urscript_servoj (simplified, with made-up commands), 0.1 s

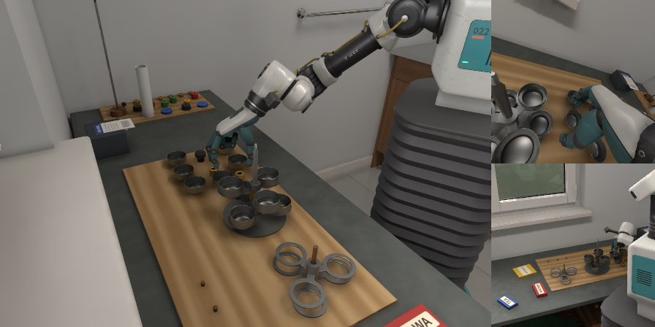R joints 1 49 119 17 -88 76, 451 -450 880, 14 10 -99, 58 -81 0, 65, tips 15 7 124, 24 87 126, 6 87 125, -10 40 66, -21 39 59. Torso joints 304. Base. Camera 1045 -29 1320, -72 -46 -52, -54 84 0
servoj([0.0259, 0.8487, 2.0815, 0.3003, -1.5353, 1.3229])
rq_move(82)
set_thumb([0.015, 0.007, 0.124])
set_index([0.024, 0.087, 0.126])
set_middle([0.006, 0.087, 0.125])
set_ring([-0.010, 0.040, 0.066])
set_little([-0.021, 0.039, 0.059])
set_torso([0.304])
set_base([0.000, 0.000, 0.0000])

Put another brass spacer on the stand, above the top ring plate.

servoj([0.0338, 0.8375, 2.0754, 0.2939, -1.5383, 1.3108])
set_index([0.024, 0.088, 0.126])
set_base([-0.046, -0.002, -0.0123])
